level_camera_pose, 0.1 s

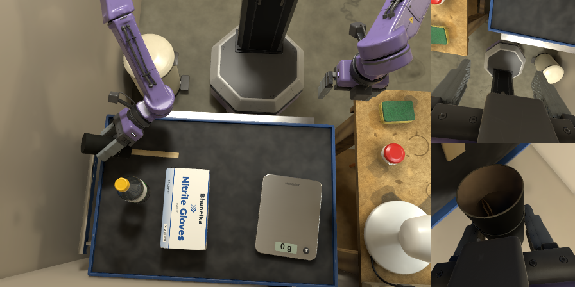R -317 1010 212, -78 30 -55, 32 -56 -76, 58. L 292 812 299, 0 100 0, -100 0 5, 94. Camera 1080, 0 98 22, 100 0 0
R421752303422530445532444424058 L573703325500600500400500505094

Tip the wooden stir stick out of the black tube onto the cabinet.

R429752303420528448531445423054
